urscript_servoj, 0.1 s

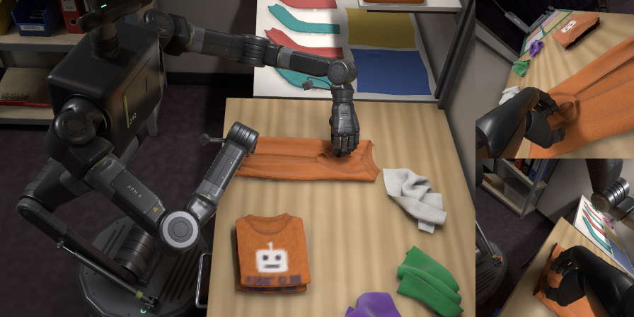R joints 65 15 -76 104 79 -68 -27, 328 98 827, 0 0 -100, -30 95 0, 33, tips 15 23 124, 21 70 125, 4 71 125, -12 71 122, -28 73 109. L joints 61 37 -44 68 84 -76 -51, 589 238 839, 0 0 -100, -40 92 0, 35, tips 15 -22 124, 21 -71 126, 4 -72 125, -12 -71 121, -27 -74 109. Torso joints 249. Base. Camera 695 -923 2009, -23 64 -74, 94 34 0
servoj([1.1289, 0.2660, -1.3191, 1.8146, 1.3787, -1.1900, -0.4681]) # right
rq_move(169) # right
set_thumb([0.015, 0.023, 0.124]) # right
set_index([0.021, 0.070, 0.125]) # right
set_middle([0.004, 0.071, 0.125]) # right
set_ring([-0.012, 0.071, 0.122]) # right
set_little([-0.028, 0.073, 0.109]) # right
servoj([1.0706, 0.6441, -0.7600, 1.1832, 1.4670, -1.3329, -0.8870]) # left
rq_move(162) # left
set_thumb([0.015, -0.022, 0.124]) # left
set_index([0.021, -0.071, 0.126]) # left
set_middle([0.004, -0.072, 0.125]) # left
set_ring([-0.012, -0.071, 0.121]) # left
set_little([-0.027, -0.074, 0.109]) # left
set_torso([0.249])
set_base([0.000, 0.000, 0.0000])

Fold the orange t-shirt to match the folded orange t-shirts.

servoj([1.1423, 0.2519, -1.3378, 1.8080, 1.3779, -1.1751, -0.4532]) # right
set_middle([0.005, 0.071, 0.125]) # right
set_ring([-0.013, 0.070, 0.122]) # right
servoj([1.0534, 0.6703, -0.7508, 1.2108, 1.4773, -1.3367, -0.8866]) # left
rq_move(163) # left
set_thumb([0.015, -0.021, 0.124]) # left
set_little([-0.028, -0.074, 0.109]) # left
set_base([0.000, 0.000, 0.0004])
